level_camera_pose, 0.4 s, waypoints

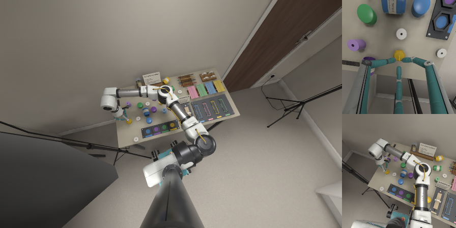R -387 922 313, 0 100 0, -10 0 -99, 22, tips 0 -17 200, 15 8 199, -15 9 199. Camera 1015, 0 93 36, 100 0 0
R403730328500600500490500401022t500500500i500500500m500500500

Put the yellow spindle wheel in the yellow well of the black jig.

R403745328500600500490500401022
